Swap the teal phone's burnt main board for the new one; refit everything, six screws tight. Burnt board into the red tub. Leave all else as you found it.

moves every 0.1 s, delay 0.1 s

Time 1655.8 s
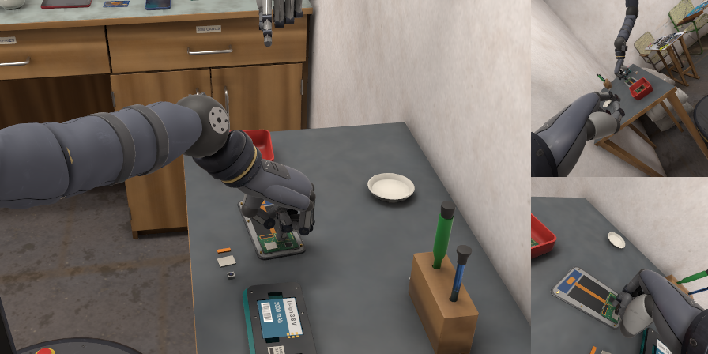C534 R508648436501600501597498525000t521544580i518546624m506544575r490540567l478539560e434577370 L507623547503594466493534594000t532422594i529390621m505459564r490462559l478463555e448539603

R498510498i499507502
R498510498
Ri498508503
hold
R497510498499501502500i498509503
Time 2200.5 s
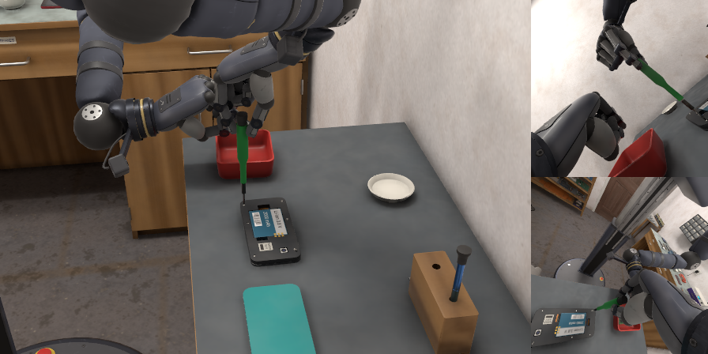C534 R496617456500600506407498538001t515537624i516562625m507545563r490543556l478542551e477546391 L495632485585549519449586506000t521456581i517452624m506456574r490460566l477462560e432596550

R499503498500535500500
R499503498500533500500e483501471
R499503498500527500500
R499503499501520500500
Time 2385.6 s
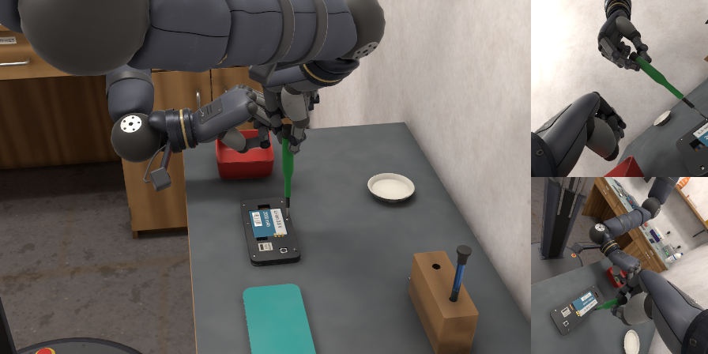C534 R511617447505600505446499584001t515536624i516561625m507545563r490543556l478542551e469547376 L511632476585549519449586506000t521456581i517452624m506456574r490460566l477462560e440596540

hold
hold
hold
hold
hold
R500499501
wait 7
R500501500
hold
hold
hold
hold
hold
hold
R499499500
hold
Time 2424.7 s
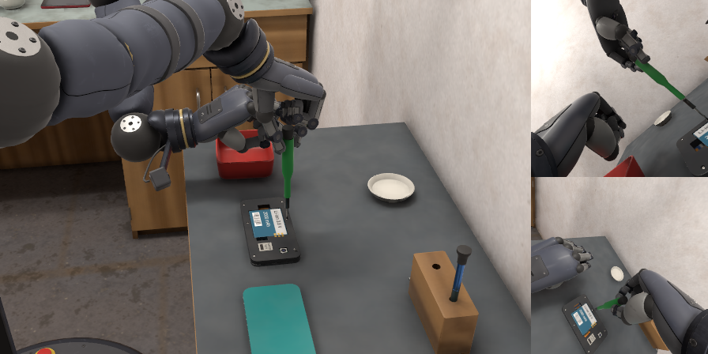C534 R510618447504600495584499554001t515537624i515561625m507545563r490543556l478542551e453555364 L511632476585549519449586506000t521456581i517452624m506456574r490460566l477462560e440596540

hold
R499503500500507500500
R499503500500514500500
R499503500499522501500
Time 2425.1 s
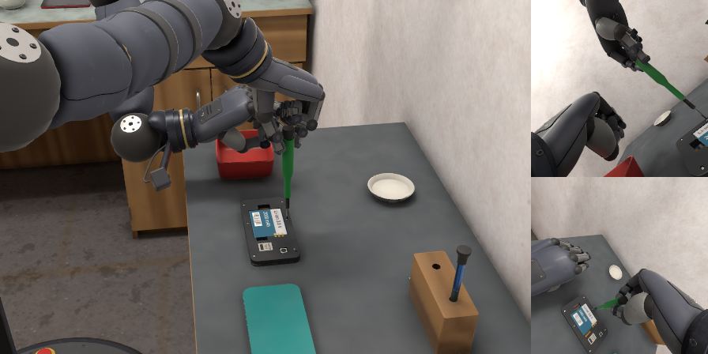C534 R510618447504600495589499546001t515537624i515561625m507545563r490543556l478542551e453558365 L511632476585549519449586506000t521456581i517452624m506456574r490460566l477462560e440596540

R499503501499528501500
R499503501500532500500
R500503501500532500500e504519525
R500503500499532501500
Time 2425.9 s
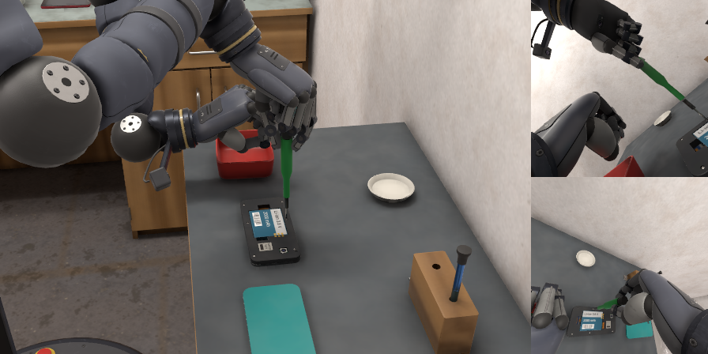C534 R510618448498600494595499468001t515537624i515561625m507545563r490543556l478542551e456572383 L511632476585549519449586506000t521456581i517452624m506456574r490460566l477462560e440595539

R499503499
hold
R499503499500500501500
hold
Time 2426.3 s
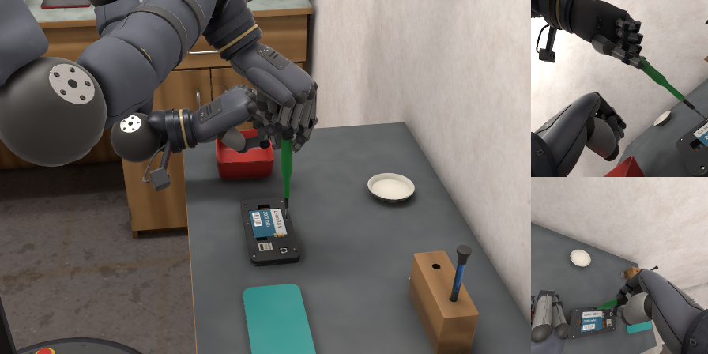C534 R509618447498600494593499464001t515537624i515561625m507545563r490543556l478542551e456572384 L510632476585549519449586506000t521456581i517452624m506456574r490460566l477462560e440595539

hold
R500501500
R500500500
R500498500
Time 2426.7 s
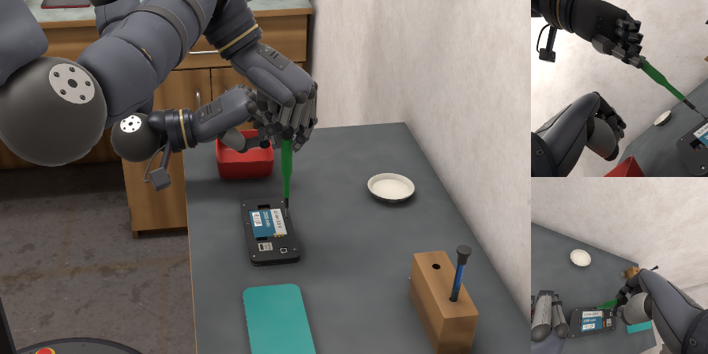C534 R510618447498600494593500464001t515537624i515561625m507545563r490543556l478542551e456572384 L511632476585549519449586506000t521456581i517452624m506456574r490460566l477462560e440595539

R499496500500498500500e503496497
R500496500500489500500e501491488
R501498499500476500500e498486477
R500500498500461500500
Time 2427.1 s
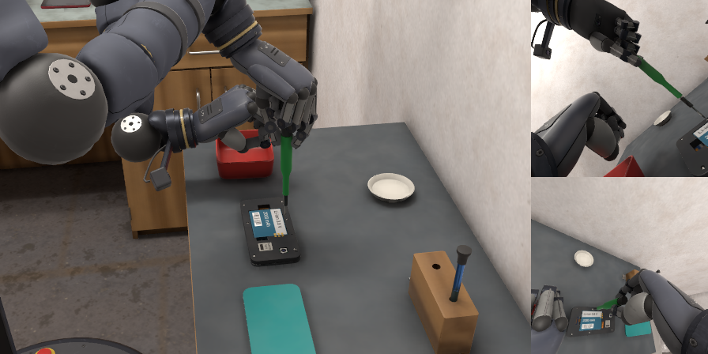C534 R510616448498600493597500475001t515537624i515561625m507545563r490543556l478542551e456571382 L511632476585549519449586506000t521456581i517452624m506456574r490460566l477462560e440595539

R499501497500450500500
R500500497500445500500e493465460
R500500498500445501500
R500499500501451500500
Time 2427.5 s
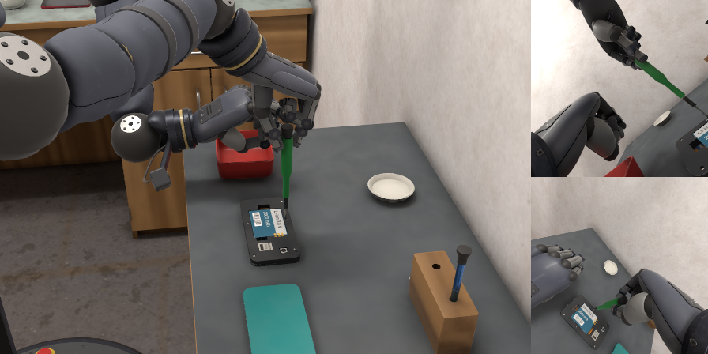C534 R509617446503600492584501555001t515537624i515561625m507545563r490543556l478542551e454556364 L511632476585549519449586506000t521456581i517452624m506456574r490460566l477462560e440596540

R501499500502459500500e511463488
R501499499501463500500
R502499498501465500500
R502499499501467501500
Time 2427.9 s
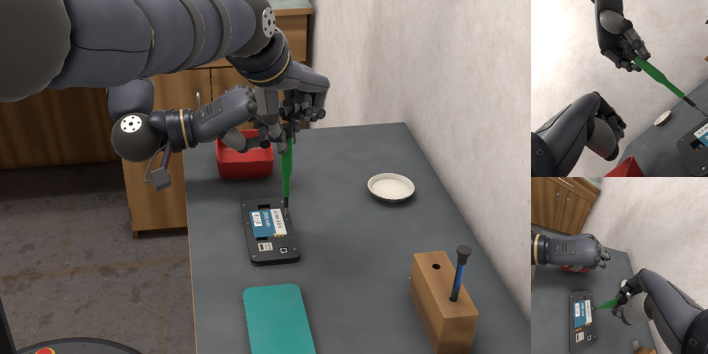C534 R510617446506600496546501589001t515537624i515561625m507545563r490543556l478542551e457544361 L511632476585549519449586506000t521456581i517452624m506456574r490460566l477462560e440595539

R502499500500468500500
R501500501500465500500e507510512
R500500501500460500500e505523517
R500499501501456500500
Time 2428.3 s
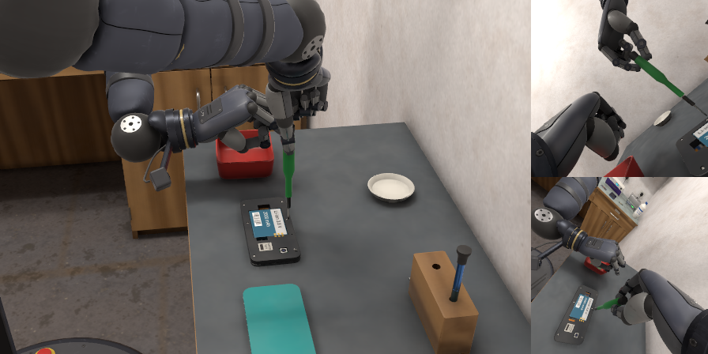C534 R511617446507600500490501599001t515537624i515561625m507545563r490543556l478542551e463544367 L511632476585549519449586506000t521456581i517452624m506456574r490460566l477462560e440595539

R501500500501451500500
R502500501500446500500
R501500502499443500500
R501499502499443500500e528493550
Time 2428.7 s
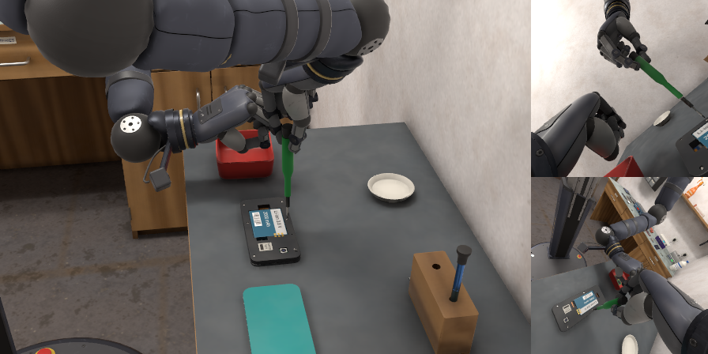C534 R511617447505600506424500564001t515537624i515561625m507545563r490543556l478542551e473547383 L511632476585549519449586506000t521456581i517452624m506456574r490460566l477462560e440595539

R501499501499443500500e526487550
R501499501499445499500
R501500500499454499500e513490536
R501500499499466500500
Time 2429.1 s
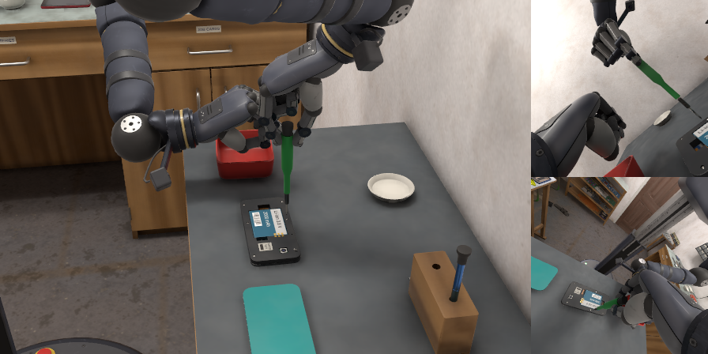C534 R511616448500600508400500500001t515537624i515561625m507545563r490543556l478542551e480544397 L511632476585549519449586506000t521456581i517452624m506456574r490460566l477462560e440596540

R501500499499481500500
R500502499499493499500
hold
R500501499
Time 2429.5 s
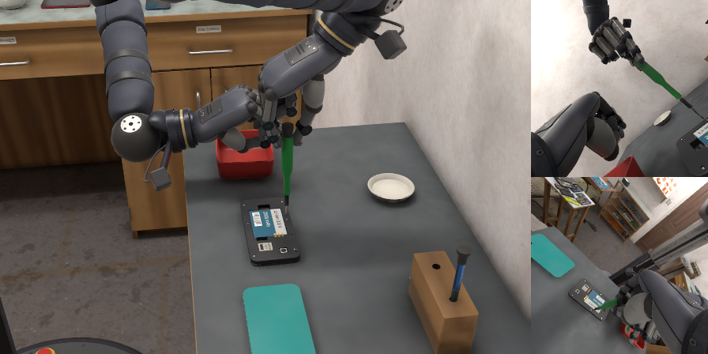C534 R511617447498600507403500476001t515537624i515561625m507545563r490543556l478542551e482542404 L511632476585549519449586506000t521456581i517452624m506456574r490460566l477462560e440595539

hold
hold
Rt504519493i503483494
hold
R500500500
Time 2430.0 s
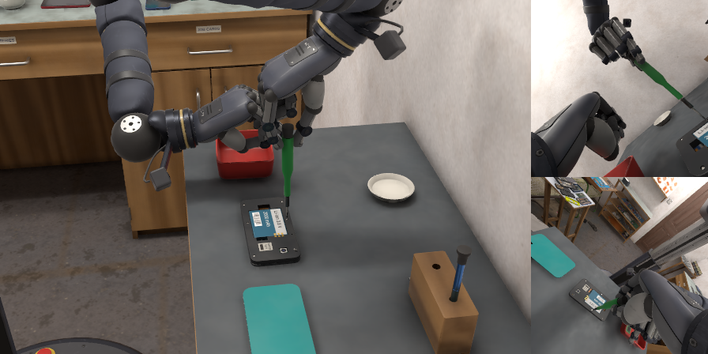C534 R511617447499600507403500476001t515537624i515561625m507545563r490543556l478542551e482542404 L511632476585549519449586506000t521456581i517452624m506456574r490460566l477462560e440595539

hold
R500501500
hold
hold
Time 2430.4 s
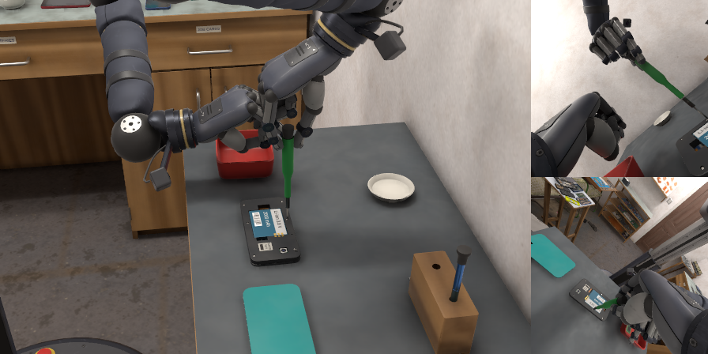C534 R511617447499600507403500476001t517537624i516561625m507545563r490543556l478542551e482543404 L511632476585549519449586506000t521456581i517452624m506456574r490460566l477462560e440595539

Rt501519493
hold
hold
R499499500
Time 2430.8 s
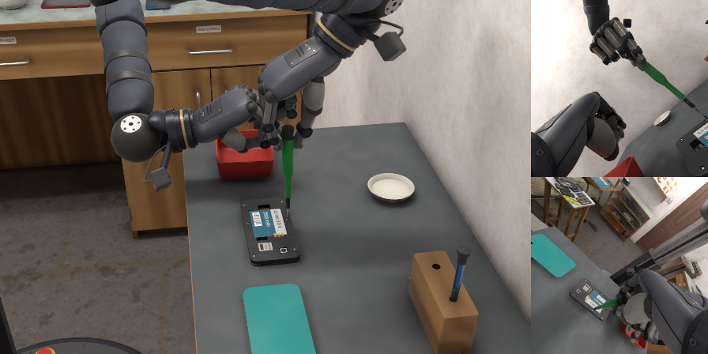C534 R511617447499600507403500476001t516537624i516562625m507545563r490543556l478542551e482543404 L511632476585549519449586506000t521456581i517452624m506456574r490460566l477462560e440595539

R499498501
R500499501
hold
R500501500
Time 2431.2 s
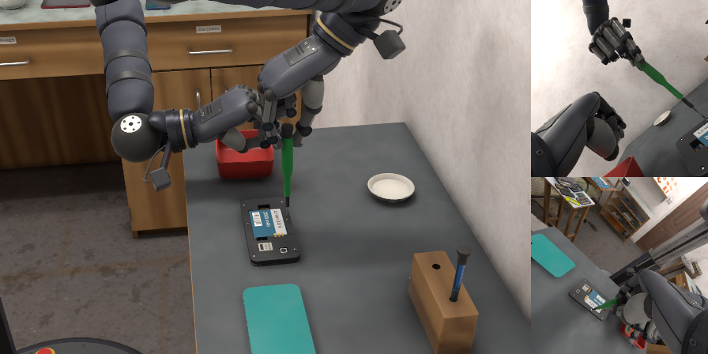C534 R511617448499600507403500476001t516537624i516562625m507545563r490543556l478542551e482542404 L511632476585549519449586506000t521456581i517452624m506456574r490460566l477462560e440595539

hold
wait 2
R499501500
R499502501
R500502500
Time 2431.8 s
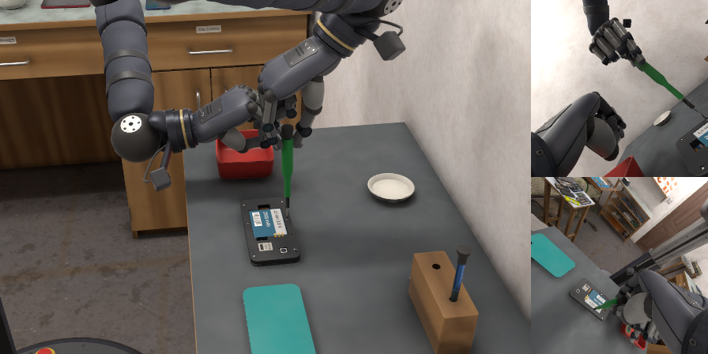C534 R511617448499600507403500476001t516537624i516562625m507545563r490543556l478542551e482543404 L511632476585549519449586506000t521456581i517452624m506456574r490460566l477462560e440595539

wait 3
R500502500
R500503500
hold
R500503500500501500500
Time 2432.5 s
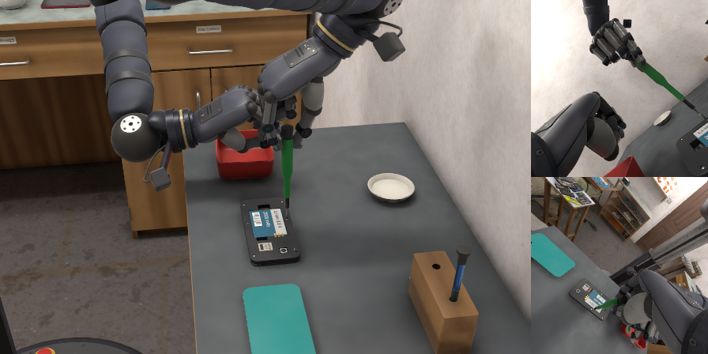C534 R511618448499600507403500476001t516537624i516562625m507545563r490543556l478542551e482543404 L511632476585549519449586506000t521456581i517452624m506456574r490460566l477462560e440595539

R500503500500506500500
R501503500500513500500
R501503499500522500500
R500503498500529501500e495503481
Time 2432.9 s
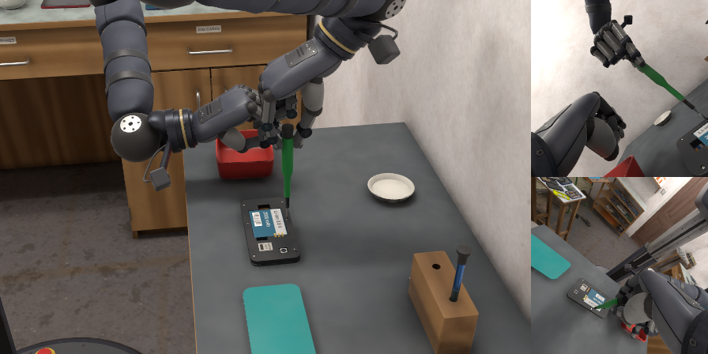C534 R511618448500600507401501489001t515537624i516562625m507545563r490543556l478542551e482544403 L511632476585549519449586506000t521456581i517452624m506456574r490460566l477462560e440595539

R500503498500531500500
R500503498500532500500
R500503498501532500500
R499503498501531500500
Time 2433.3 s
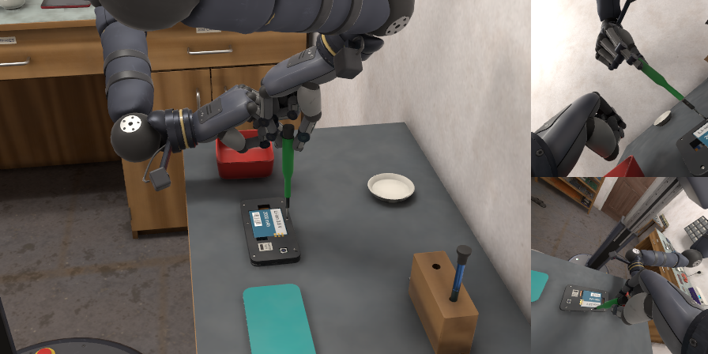C534 R511618448503600506406500534001t515537624i516562625m507545563r490543556l478542551e479545394 L511632476585549519449586506000t521456581i517452624m506456574r490460566l477462560e440596540

R499503498500526500500e490502477
R500503499500519500500
R500503500500510500500
R500503500
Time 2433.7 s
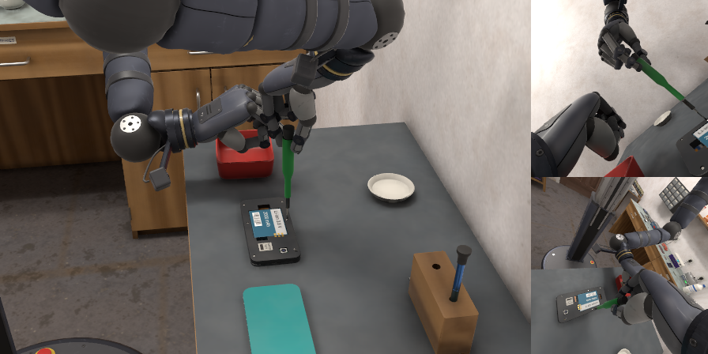C534 R511618447505600506422500563001t515537624i516562625m507545563r490543556l478542551e474546384 L510632476585549519449586506000t521456581i517452624m506456574r490460566l477462560e440595539

hold
hold
R500503498500507500500
R500503498500515500500
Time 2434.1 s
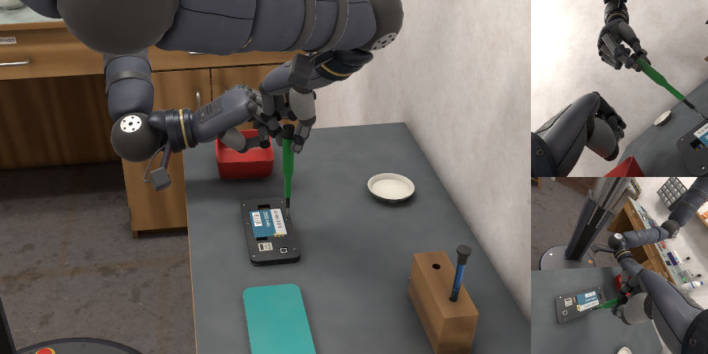C534 R511618447505600505425500566001t515537624i516562625m507545563r490543556l478542551e473546383 L511632476585549519449586506000t521456581i517452624m506456574r490460566l477462560e440595539

R499503498500522500500
R499503498500528500500
R499503498500532500500e484498474
R499503499500532500500
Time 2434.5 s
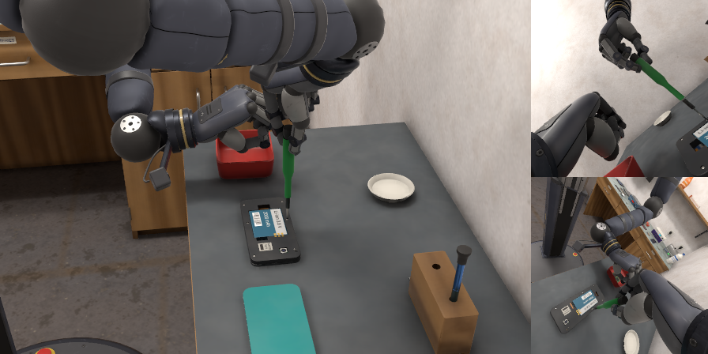C534 R511618447507600503456500590001t515537624i516562625m507545563r490543556l478542551e468546374 L511632476585549519449586506000t521456581i517452624m506456574r490460566l477462560e440595539

R499503499500532500500
R498503499500531501500
R498503499500525501500
R499503499501518500500e494494490
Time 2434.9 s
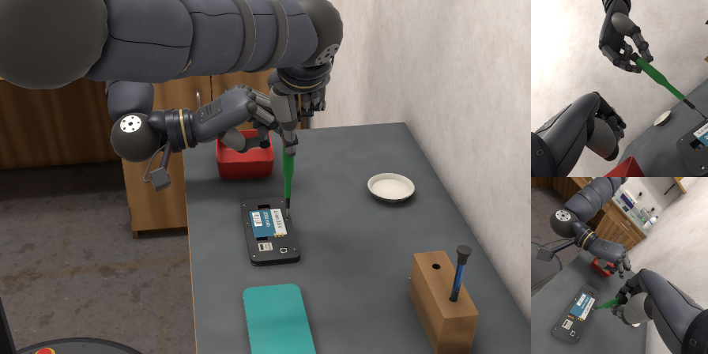C534 R511618446507600500493500600001t515537624i516562625m507545563r490543556l478542551e463545367 L511632476585549519449586506000t521456581i517452624m506456574r490460566l477462560e440595539

R500503499500510500500
R500503500500504500500
hold
R499503499
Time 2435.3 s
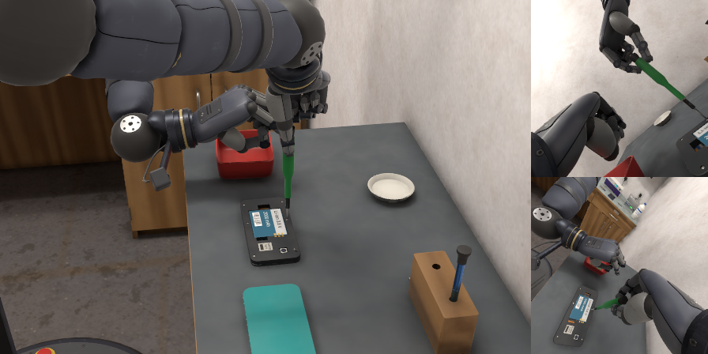C534 R511618447507600500506499600001t515537624i516562625m507545563r490543556l478542551e462543365 L511632476585549519449586506000t521456581i517452624m506456574r490460566l477462560e440596540

R499503498499501500500
R499503499499507500500
R499503499499514500500
R499504499499522501500
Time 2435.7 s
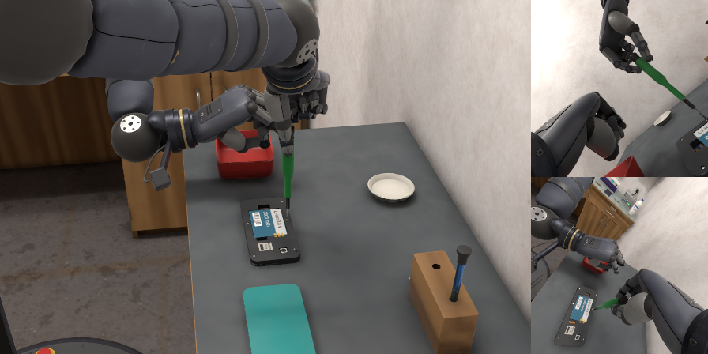C534 R510618446508600499516500599001t515537624i516562625m507545563r490543556l478542551e461542364 L511632476585549519449586506000t521456581i517452624m506456574r490460566l477462560e440596540

R499504499500528501500
R498504499500531500500
R498503500500532500500
R498503500500532500500
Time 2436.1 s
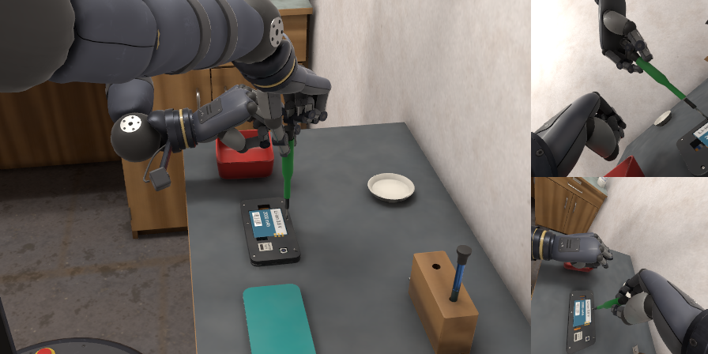C534 R510618446506600496556500583001t515537624i516562625m507545563r490543556l478542551e457545361 L510632476585549519449586506000t521456581i517452624m506456574r490460566l477462560e440596540

R500503500500531500500
R500503500500526500500
R500503500500520500500
R500503500499511500500
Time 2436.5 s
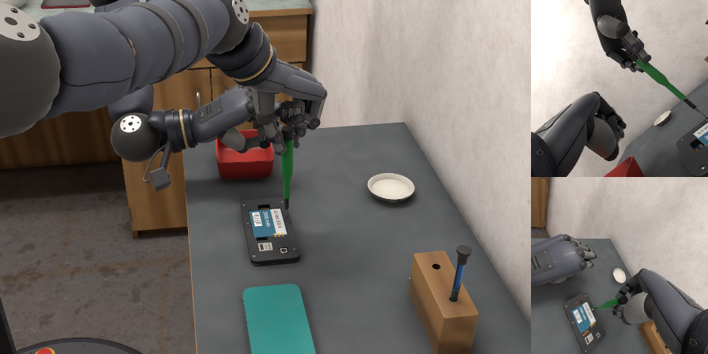C534 R510618447504600495581499559001t515537624i516562625m507545563r490543556l478542551e454552363 L511632476585549519449586506000t521456581i517452624m506456574r490460566l477462560e440596540

R500503499
hold
hold
R499501499
R499500499
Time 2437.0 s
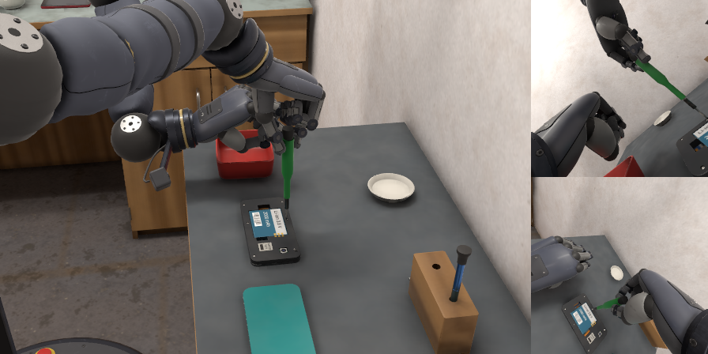C534 R510618447504600494584500554001t515537624i516562625m507545563r490543556l478542551e454555364 L511632476585549519449586506000t521456581i517452624m506456574r490460566l477462560e440596540

R500498499
R500496500500498500500
R501496500500489500500
R500499500500478500500
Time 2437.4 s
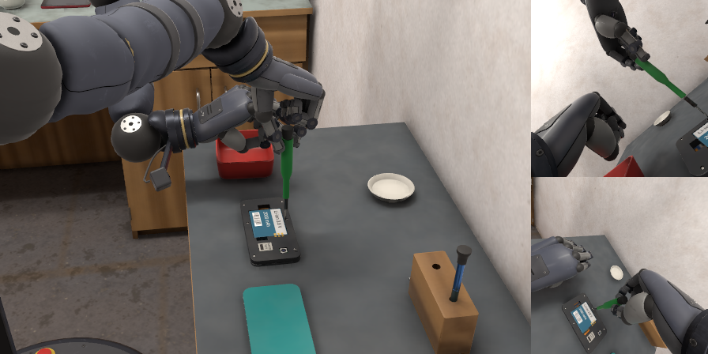C534 R510617446504600494584500555001t515537624i516562625m507545563r490543556l478542551e454554363 L511632476585549519449586506000t521456581i517452624m506456574r490460566l477462560e440596540

R500500500500472500500
R500500500500469500500e514469497
R501500499500468500500
R502499499501469500500
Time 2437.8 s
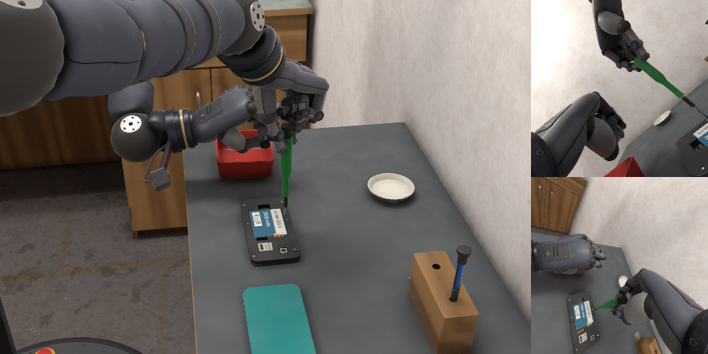C534 R510617446506600496552500585001t515537624i516562625m507545563r490543556l478542551e459541361 L511632476585549519449586506000t521456581i517452624m506456574r490460566l477462560e440595539

R502499500501470500500
R501499500500470500500
R500500500500468500500e503517510
R500500501500461500500
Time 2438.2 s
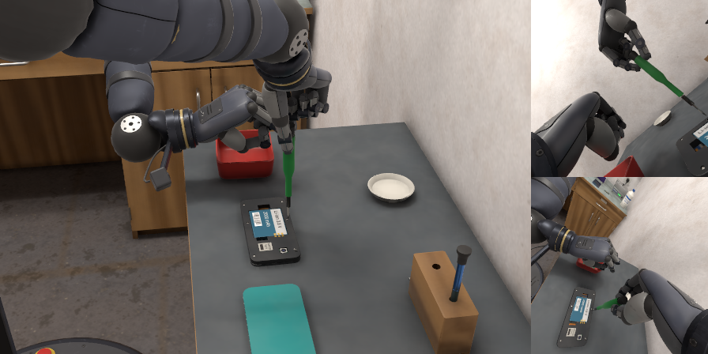C534 R511616446508600499510500599001t515537624i516562625m507545563r490543556l478542551e463541365 L511632476585549519449586506000t521456581i517452624m506456574r490460566l477462560e440596539

R500501500500454501500
R501499501500449500500
R501500502501447500500
R502500502500446500500
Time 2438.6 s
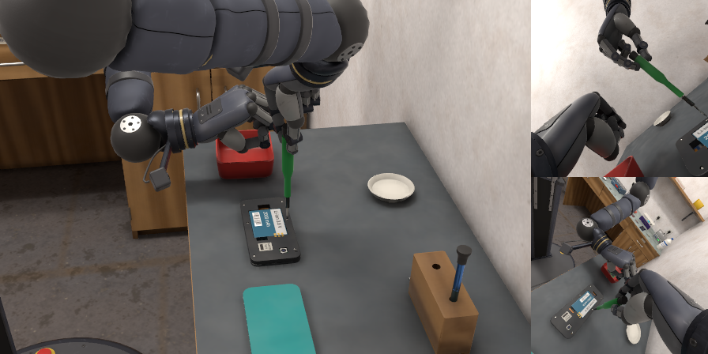C534 R511617446506600505445500583001t515537624i516562625m507545563r490543556l478542551e471546378 L511632476585549519449586506000t521456581i517452624m506456574r490460566l477462560e440596540

R501500501499445500500e526495550
R501499501499445500500e524489550
R501499501499446500500
R501500501499454499500e513490537
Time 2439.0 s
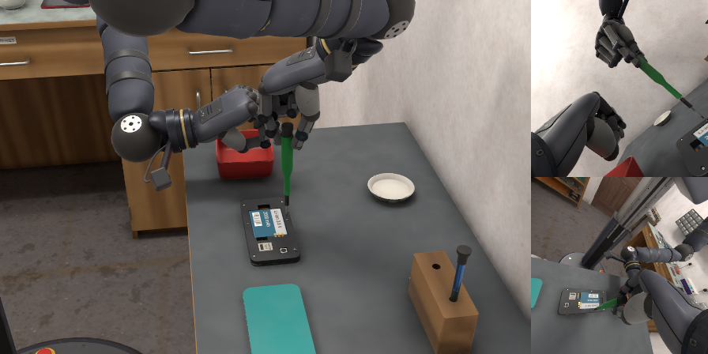C534 R511616447500600509402499519001t515537624i516562625m507545563r490543556l478542551e481543398 L511632476585549519449586506000t521456581i517452624m506456574r490460566l477462560e440596540

R500500500499466499500
R500501499499480499500
hold
R501501499
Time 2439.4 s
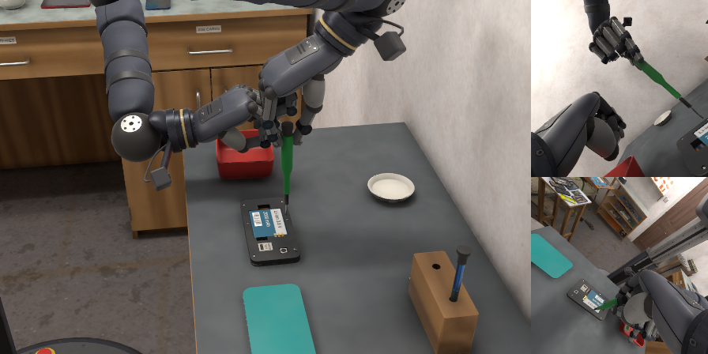C534 R511617448497600508403499477001t515537624i516562625m507545563r490543556l478542551e483541404 L511632476585549519449586506000t521456581i517452624m506456574r490460566l477462560e440595539

R501501500499500500500
R500501500
hold
hold
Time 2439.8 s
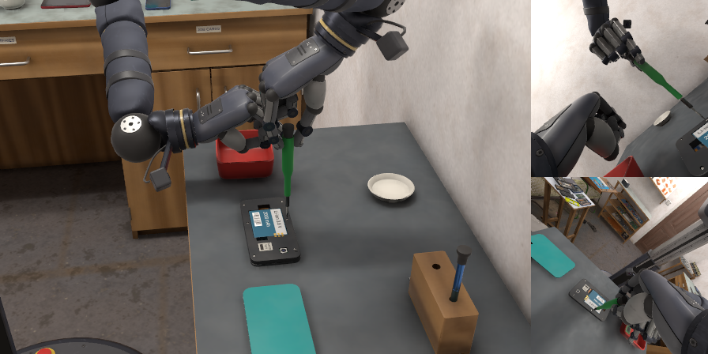C534 R511617447497600507403499476001t515537624i516562625m507545563r490543556l478542551e483541405 L511632476585549519449586506000t521456581i517452624m506456574r490460566l477462560e440596539

hold
hold
R500501500
hold
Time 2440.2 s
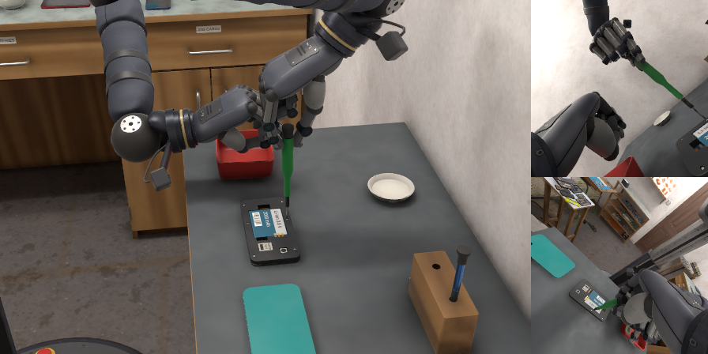C534 R511617447497600507403499476001t515537624i516562625m507545563r490543556l478542551e483541405 L511632476585549519449586506000t521456581i517452624m506456574r490460566l477462560e440596539

hold
hold
R499501500
R500502500
R500502500
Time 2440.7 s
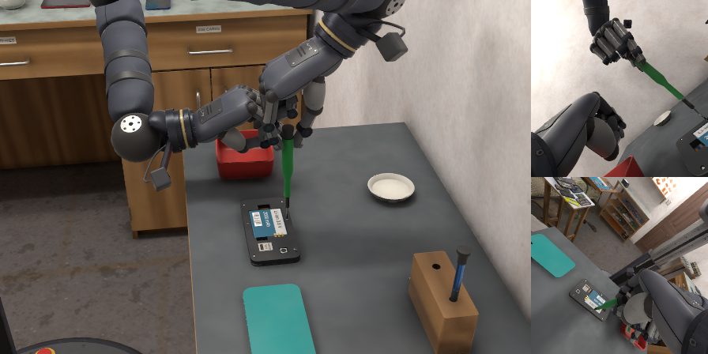C534 R511617447498600507403499476001t515537624i516562625m507545563r490543556l478542551e483542405 L511632476585549519449586506000t521456581i517452624m506456574r490460566l477462560e440596539

hold
hold
hold
R500500499
R500498499
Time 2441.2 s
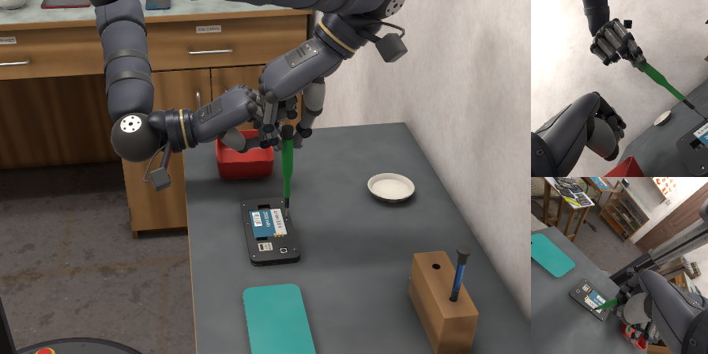C534 R511618447497600507403499476001t515537624i516562625m507545563r490543556l478542551e483542405 L511632476585549519449586506000t521456581i517452624m506456574r490460566l477462560e440595539

hold
hold
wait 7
R500501500
R500503500
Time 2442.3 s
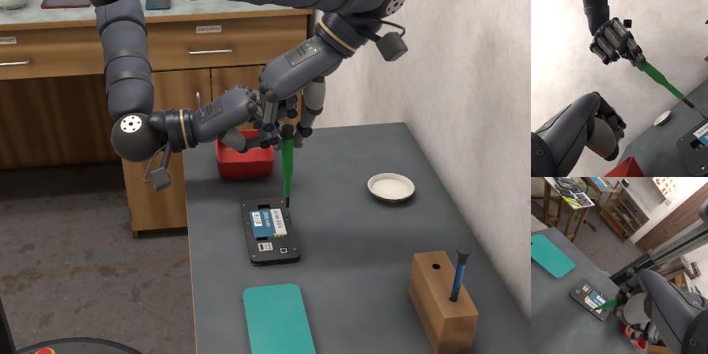C534 R511617447497600507403499476001t515537624i516562625m507545563r490543556l478542551e483542405 L511632476585549519449586506000t521456581i517452624m506456574r490460566l477462560e440596539

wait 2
R500502500
R500503500
hold
R500503500500501500500
R500503500500506500500
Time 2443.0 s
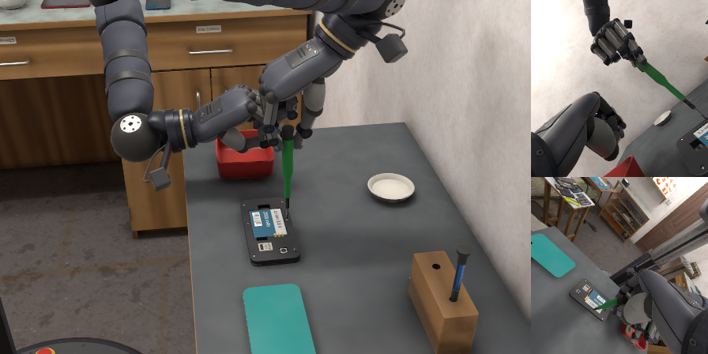C534 R511618447498600507403499476001t515537624i516562625m507545563r490543556l478542551e483542405 L511632476585549519449586506000t521456581i517452624m506456574r490460566l477462560e440595539

R500503500500513500500
R500503499500522500500
R500503499500529500500e494503479
R500503498500532500500
